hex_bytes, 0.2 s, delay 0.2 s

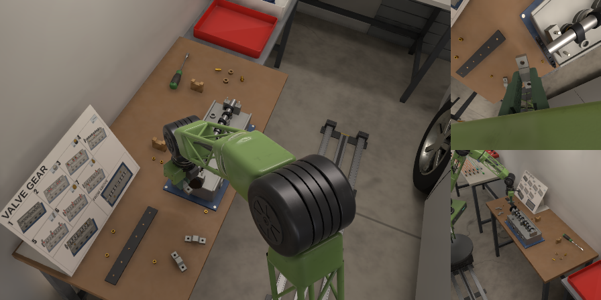R -18 1030 605, 0 100 0, 69 0 72, 17. Base. Camera 1205, 9 81 58, 99 -11 0

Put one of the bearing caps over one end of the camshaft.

83B98382A7FD7FC627ED7800800800
